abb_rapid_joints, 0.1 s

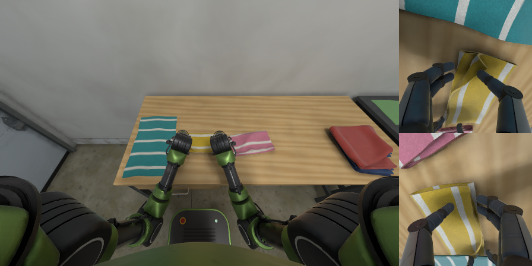R joints -23 -2 124 -24 -80 -151, 489 -100 844, 14 0 -99, -97 18 -14, 41, tips 0 -30 145, 12 28 147, -12 28 147. L joints -25 -1 123 -24 -80 -152, 493 86 845, 14 0 -99, 98 13 14, 40, tips 0 29 145, 12 -28 146, -12 -28 147. Torso joints 538. Base. Head 0 54. Camera 105 0 1534, 58 0 -81, 0 -100 0
T_ROB_R: MoveAbsJ [-23.4,-2.0,124.4,-23.6,-80.0,-150.7], vmax, fine, tool0;
T_ROB_R: g_MoveTo 40.5;
T_ROB_R: Set_thumb [0.0,-29.6,145.3];
T_ROB_R: Set_index [11.5,27.8,146.7];
T_ROB_R: Set_middle [-11.5,28.2,146.7];
T_ROB_L: MoveAbsJ [-25.2,-0.7,123.1,-23.7,-79.7,-151.7], vmax, fine, tool0;
T_ROB_L: g_MoveTo 40.5;
T_ROB_L: Set_thumb [0.0,29.4,145.4];
T_ROB_L: Set_index [11.5,-28.1,146.5];
T_ROB_L: Set_middle [-11.5,-28.3,146.7];
Set_torso [538.4];
Set_base [0.0,0.0,0.0];
Set_head [0.1,54.4];

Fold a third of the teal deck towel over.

T_ROB_R: MoveAbsJ [-25.1,-3.6,129.6,-24.5,-83.7,-151.0], vmax, fine, tool0;
T_ROB_R: g_MoveTo 34.1;
T_ROB_R: Set_thumb [0.0,-27.6,145.3];
T_ROB_R: Set_index [11.5,25.8,146.7];
T_ROB_R: Set_middle [-11.5,26.2,146.7];
T_ROB_L: MoveAbsJ [-26.9,-2.2,128.4,-24.7,-83.6,-151.9], vmax, fine, tool0;
T_ROB_L: g_MoveTo 34.1;
T_ROB_L: Set_thumb [0.0,27.4,145.4];
T_ROB_L: Set_index [11.5,-26.1,146.5];
T_ROB_L: Set_middle [-11.5,-26.2,146.7];
Set_head [-0.1,54.4];
